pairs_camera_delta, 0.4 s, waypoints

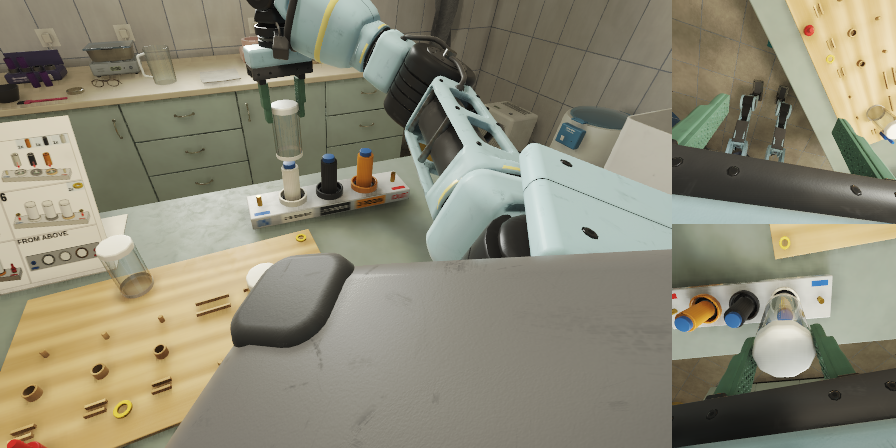R -101 -219 653, 1 77 64, -90 29 -33, 55. L -300 104 165, 0 77 64, 34 -60 72, 110. Base. Head -70 40. Camera 503, 0 -77 -64

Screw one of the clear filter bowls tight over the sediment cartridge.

R: position x=-4 y=+14 z=+30 rotation rx=+0.2 ry=-0.2 rz=-0.2 grip=-9 | L: position x=+0 y=+0 z=+0 | base forward=+0 left=+0 turn_left=+0.0 | head pan=+0.1 tilt=+0.0
